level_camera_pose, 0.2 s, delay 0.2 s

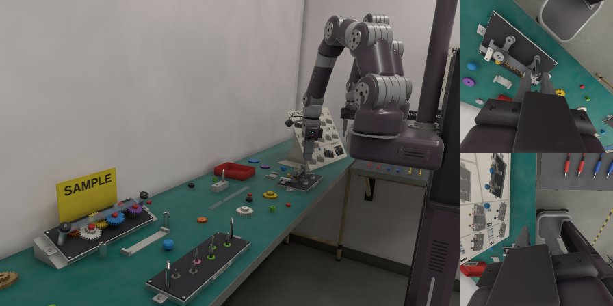R 575 274 1548, 0 100 0, 94 0 -34, 31. L 319 320 1272, 0 100 1, -7 1 -100, 23. Base. Camera 450, 1 24 97, 100 -4 0
R644568637500600500594500466031 L580580568500600501493501400023 B500500500

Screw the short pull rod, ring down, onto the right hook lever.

L558576565500600500548500412023
